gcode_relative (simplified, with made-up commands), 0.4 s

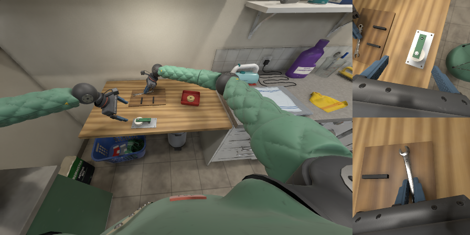R 957 49 24, -1 59 -81, 100 3 1, 12. L 654 159 136, 21 -50 -84, -96 6 -27, 104. Base. Camera 141 -15 628, 62 -15 -77, -23 -97 0

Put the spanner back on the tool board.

T1 G91 G1 X0.3 Y0.3 Z-0.5 A0.0 B0.0 C0.0 S35.2
T2 G91 G1 X0.3 Y-0.3 Z-0.3
